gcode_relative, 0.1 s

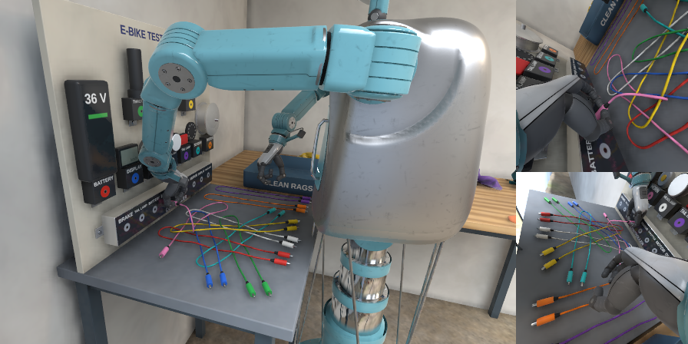R 302 -197 87, -30 7 -95, 67 73 -16, 12, tips 17 28 106, 18 66 108, 6 43 74. L 545 47 65, 24 0 -97, -1 100 -1, 0, tips 21 -36 106, 19 -57 108, 6 -46 63. Base. Camera 92 738 429, 26 -92 -30, -96 -29 4

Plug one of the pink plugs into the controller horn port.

T1 G91 G1 X0.0 Y0.0 Z0.0 A0.0 B0.0 C0.0 S12.6
T2 G91 G1 X0.0 Y0.0 Z0.0 A0.0 B0.0 C0.0 S0.0
T2 M100 (thumb) -0.4 -0.8 -1.7
T2 M100 (index) -0.4 -0.1 1.5
